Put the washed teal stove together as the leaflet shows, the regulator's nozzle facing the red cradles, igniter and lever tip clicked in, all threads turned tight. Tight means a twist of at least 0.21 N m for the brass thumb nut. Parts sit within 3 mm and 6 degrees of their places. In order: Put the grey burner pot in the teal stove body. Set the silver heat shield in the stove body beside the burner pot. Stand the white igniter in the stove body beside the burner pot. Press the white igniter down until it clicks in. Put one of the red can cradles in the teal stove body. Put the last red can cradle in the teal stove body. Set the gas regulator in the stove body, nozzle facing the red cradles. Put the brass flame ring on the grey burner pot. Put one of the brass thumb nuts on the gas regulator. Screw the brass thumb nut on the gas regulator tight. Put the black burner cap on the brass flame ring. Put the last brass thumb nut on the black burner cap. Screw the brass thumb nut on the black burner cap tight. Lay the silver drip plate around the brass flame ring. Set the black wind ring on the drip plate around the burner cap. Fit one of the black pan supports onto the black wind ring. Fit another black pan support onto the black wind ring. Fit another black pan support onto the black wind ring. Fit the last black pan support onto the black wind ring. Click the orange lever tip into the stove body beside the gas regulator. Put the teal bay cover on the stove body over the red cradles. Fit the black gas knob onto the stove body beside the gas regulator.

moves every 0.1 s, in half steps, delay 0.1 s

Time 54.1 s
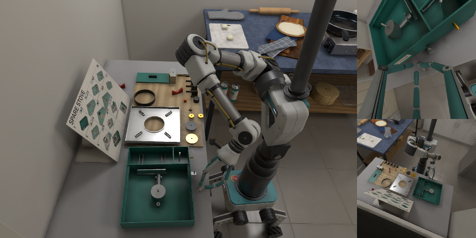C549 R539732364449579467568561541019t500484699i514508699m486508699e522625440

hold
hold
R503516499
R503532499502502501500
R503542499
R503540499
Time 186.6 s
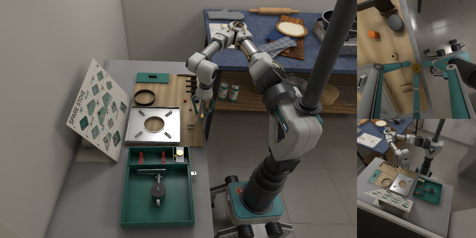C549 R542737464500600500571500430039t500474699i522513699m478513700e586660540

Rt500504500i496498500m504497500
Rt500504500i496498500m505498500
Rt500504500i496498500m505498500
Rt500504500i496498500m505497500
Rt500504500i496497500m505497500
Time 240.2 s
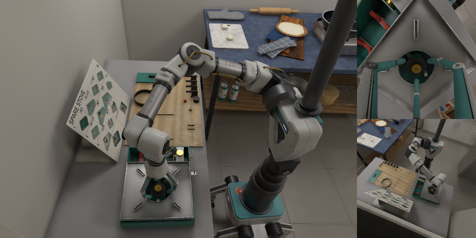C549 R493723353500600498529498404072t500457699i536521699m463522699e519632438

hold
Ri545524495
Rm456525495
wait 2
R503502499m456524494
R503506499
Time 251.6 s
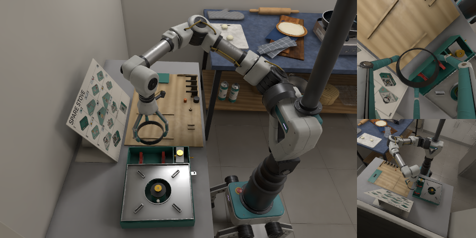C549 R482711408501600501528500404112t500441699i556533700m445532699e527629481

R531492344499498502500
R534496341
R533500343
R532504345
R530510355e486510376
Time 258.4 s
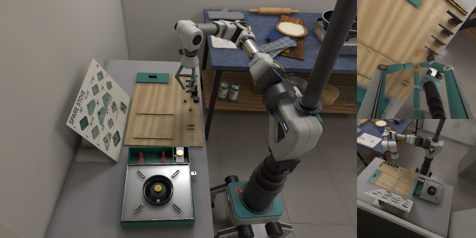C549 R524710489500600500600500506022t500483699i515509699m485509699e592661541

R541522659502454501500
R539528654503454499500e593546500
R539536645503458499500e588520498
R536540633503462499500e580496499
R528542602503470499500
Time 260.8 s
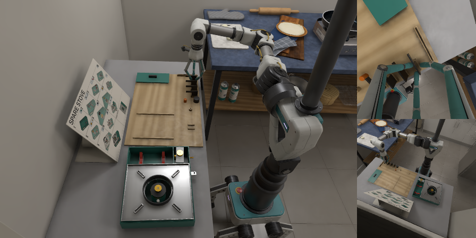C549 R535733536501600500587500550022t500483699i515509699m485509699e623672542

Rt500502500i498498500m502499500
Rt500504500i496497500m504498500
Rt500504500i496497500m504498500
Rt500504500i496498500m504497500
Rt500504500i496498500m504497500
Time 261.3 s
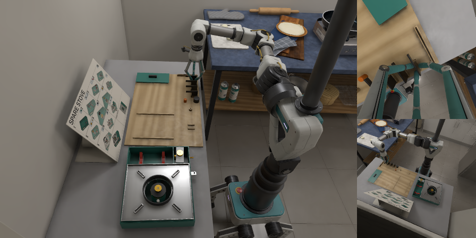C549 R535733536500600500587500550012t500487699i511506699m489506699e624672542

Rt500504500i496498500m504497500
Rt500504500i495498500m504498500
Rt500499500i499500500m505498500
Rt500499500i500500499m505498500
Rt500504499i494497498m504499499
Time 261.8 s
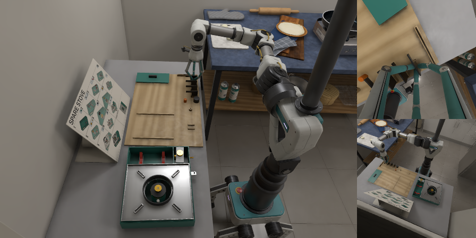C549 R535733536500600500587500550005t500490699i509505700m494503700e624672542

Rt500510497i487493495m510495495
Rt500513495i481489492m515492492
Rt500512495i480489491m517492492
R503492499t500512495
R503486499
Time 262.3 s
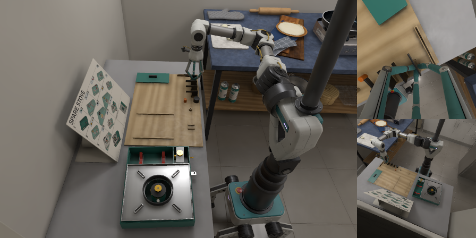C549 R535733536500600500587500550000t500494698i508505700m496501699e624672542

R501474498m516492492
R502466496t500511496
R502460496i481488491
R504460497
R504470497
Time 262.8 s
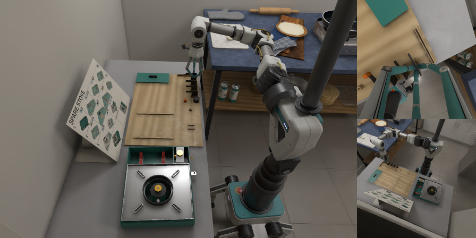C549 R535728536500600500587500550000t500494698i508505700m496501699e623672542

hold
R501492498
hold
hold
R496470485500494500500
R490446466500486500500
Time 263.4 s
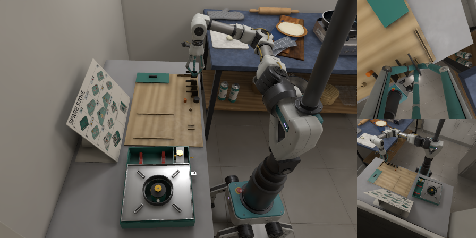C549 R535726536500600500587500550000t500494698i508504700m496501699e623671542

R476426429499470502500
R464424394499458502500
R457432368499446502500
R451442357497440501500
R448452349497438501500
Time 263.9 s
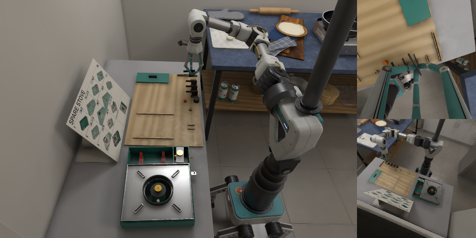C549 R530714522499600500575501566000t500494698i508504700m496501699e613668543

R446460343497436501500
R446468339497434501500
R445472338497432501500
R446476341498434504500
R446480343498436504500
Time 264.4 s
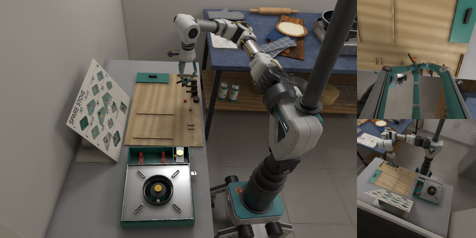C549 R519707492499600499538502592000t500494698i508504700m496501699e589660541

R447484342498436504500e376456449
R446486339496434503500e376454438
R445486338498434504500
R446488341497434505500
R446492343497434505500
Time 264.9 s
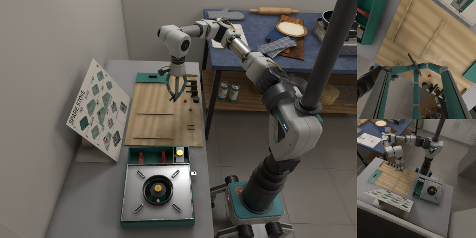C549 R506703456499600497489503599000t500494698i508504700m496501699e556650525

R448496344497436505500
R448498344497436505500e396482397
R447500342497436505500e401486388
R446500343497436505500e410486383
R448504344499436506500e417490378
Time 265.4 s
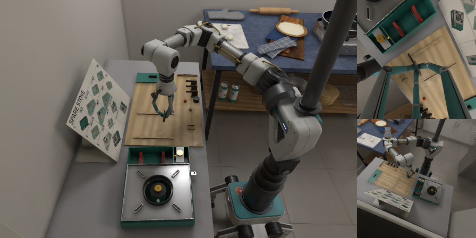C549 R496703428498600496450503587000t500494698i508504700m496501699e538647508

R447508346499436506500
R447510346499436506500
R446514343499436506500
R448518344499436506500
R451528352499438506500
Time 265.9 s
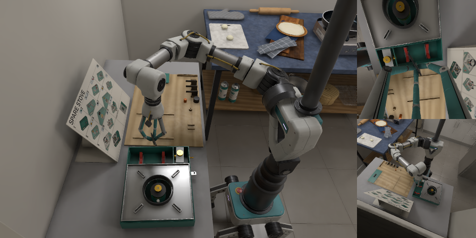C549 R484705397497600494417501556000t500494698i508504700m496501699e522645482

R456534366498444508500
R465540397499456506500
R477540427497470505500
R488528461498484504500
R495516482
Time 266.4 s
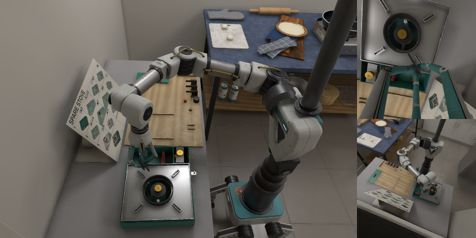C549 R475712372497600493403498523000t500494698i508504700m496501699e515649458

R501504494
hold
hold
hold
hold
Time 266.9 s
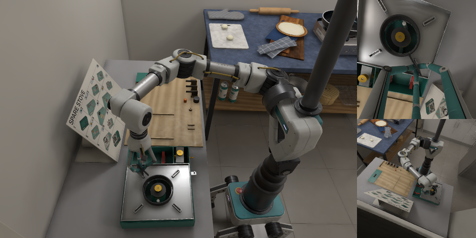C549 R475714370496600492402498520000t500494698i508504700m496501699e515651456

hold
R503498499
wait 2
R499504502491498491500
R496508503484498483500
R494510504481498480500
R496510503484500481500
R500506500
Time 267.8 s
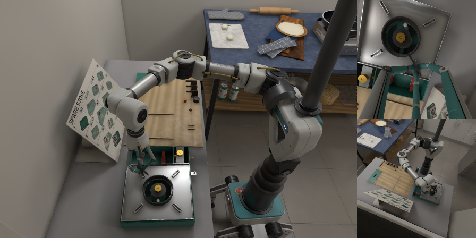C549 R474716370504599485402507519000t500494698i508504700m496501699e515655459

R503506499
R504504500
R505502503
R503500504
R499500502
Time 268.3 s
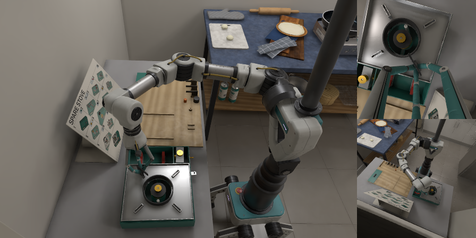C549 R475717371508598482403511519000t500494698i508504700m496501699e515657460

R497500501503500504500
R501502498507500508500
R507502495515500516500
R512504488520500523500
R510502489517500519500
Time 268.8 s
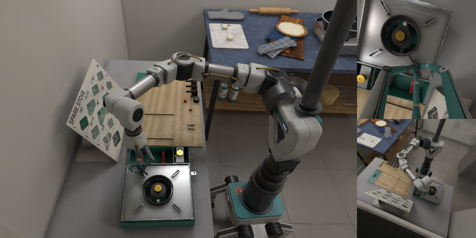C549 R474718371504599485402507520000t500494698i508504700m496501699e515656459

hold
hold
hold
hold
R504506497
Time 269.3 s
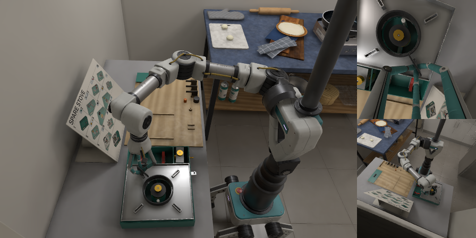C549 R474719370496600492402498520000t500494698i508504700m496501699e515653457

R505512498t500508497i485492494m512494495
R505514498t500503499i495497498m504498498
Rt500499500i501500500m499500500
Rt500499500i501500500m499501500
Rt500498500i501500500m499501500
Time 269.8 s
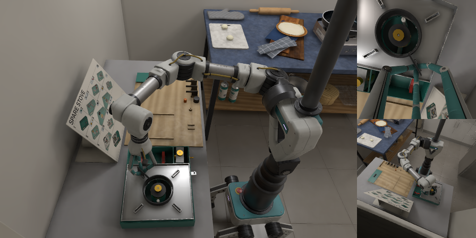C549 R475720370496600492402498520002t500493698i509505700m495502699e515654457

Rt500498500i501501500m498501500
Rt500495500i503502499m495503500
Rt500495500m494504500
Rt500497501
Rt500499501
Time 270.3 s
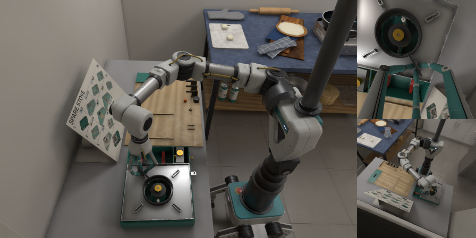C549 R475721370496600492402498520013t500488698i512507699m489505699e515654457

Rt500499501
hold
hold
R501468498
R505438504t500497500i502501500m498502500
